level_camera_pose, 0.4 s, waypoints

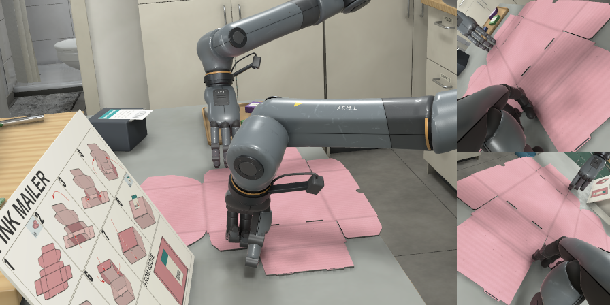R -32 511 1422, -2 97 24, 5 24 -97, 96, tips 17 -13 122, 29 106 123, 6 107 124, -18 107 121. L -4 535 948, -16 97 -18, 4 -18 -98, 25, tips 17 -18 108, 26 -74 109, 6 -44 75, -13 -40 66. Base. Camera 1321, -2 35 94, 100 7 0
R492628605498597524505524403096t500500500i500500500m500500500r500500500 L499634487484597482504482402025t500500500i500500500m500500500r500500500 B500500500

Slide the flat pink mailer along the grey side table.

R491618603498597523506523403096 L499628487484597482505482402025t500500499i500500501m500501500
